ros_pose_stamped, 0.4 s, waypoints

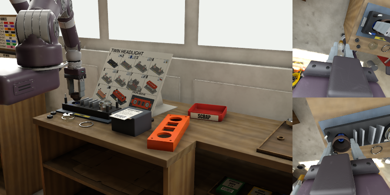R 527 36 86, 1 0 -100, -18 -98 0, 57. L 479 205 166, 1 0 -100, -16 -99 0, 24. Base. Camera -673 -852 470, 88 39 -27, 40 -92 -1
right_pose: {position: {x: 0.5266, y: 0.0358, z: 0.0864}, orientation: {x: 0.996, y: -0.091, z: 0.005, w: 0.000}}
right_gripper: {position: 0.0568}
left_pose: {position: {x: 0.4791, y: 0.2054, z: 0.1663}, orientation: {x: 0.997, y: -0.078, z: 0.006, w: 0.001}}
left_gripper: {position: 0.0242}
base: {forward: 0.0000, left: 0.0000, turn_left: 0.000}

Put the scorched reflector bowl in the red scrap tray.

right_pose: {position: {x: 0.5117, y: 0.0286, z: 0.1428}, orientation: {x: 0.996, y: -0.091, z: 0.003, w: 0.002}}
right_gripper: {position: 0.0468}
left_pose: {position: {x: 0.4792, y: 0.2054, z: 0.1663}, orientation: {x: 0.997, y: -0.078, z: 0.007, w: 0.001}}
left_gripper: {position: 0.0222}
